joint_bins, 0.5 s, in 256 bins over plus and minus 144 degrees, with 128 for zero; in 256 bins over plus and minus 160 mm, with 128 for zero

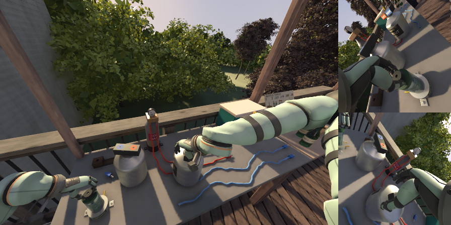R joints 102 75 -98 142 -144 67 -117, 379 -141 273, 0 0 -100, 93 36 0, 63, tips 12 1 104, 20 77 105, 5 77 106. L joints 14 58 -14 121 -130 81 138, 386 249 149, -1 0 -100, -55 83 0, 19, tips 15 -24 104, 19 -57 105, 4 -54 104. Torso joints 315. Base. Camera 112 -17 667, 83 -19 -53, -21 -98 1

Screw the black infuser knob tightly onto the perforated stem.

128 128 128 128 128 128 128 200 128 128 128 128 128 128 128 128 128 147 131 110 113 147 144 75 12 128 126 128 128 130 127 128 129 128 128 128 128 128
